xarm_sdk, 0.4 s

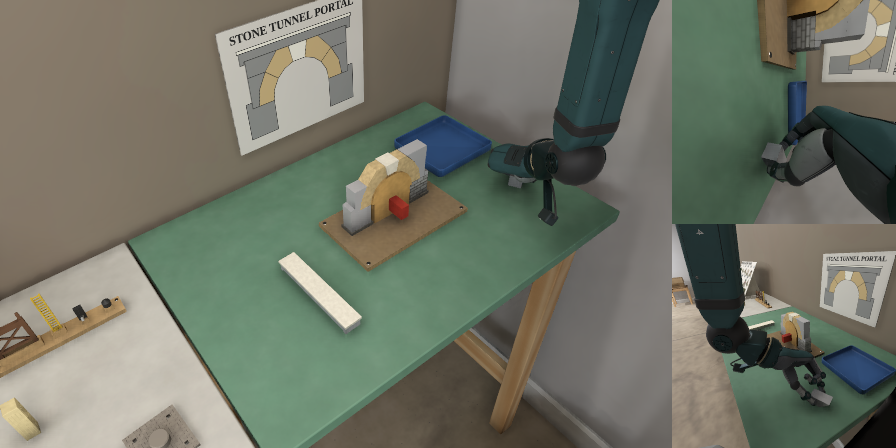R 264 -482 22, -26 -63 -73, 92 -39 0, 11, tips 15 28 124, 16 64 125, 6 43 72. Base. Camera 360 356 655, 22 -69 -69, -97 -25 -5
arm.set_servo_cartesian([263.7, -482.3, 21.9, 179.6, 42.9, 66.8])
arm.set_gripper_position(97)
arm.move_thumb(15.0, 27.6, 124.1)
arm.move_index(15.7, 63.9, 124.9)
arm.move_middle(6.4, 43.3, 71.8)
base.move(0.0, 0.0, 0.0)

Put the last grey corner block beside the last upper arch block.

arm.set_servo_cartesian([263.1, -484.7, 22.5, 180.0, 23.4, 51.2])
arm.set_gripper_position(0)
arm.move_thumb(15.9, 33.1, 123.4)
arm.move_index(16.3, 59.4, 124.6)
arm.move_middle(6.4, 43.3, 68.8)
base.move(0.2, 0.0, 0.0)
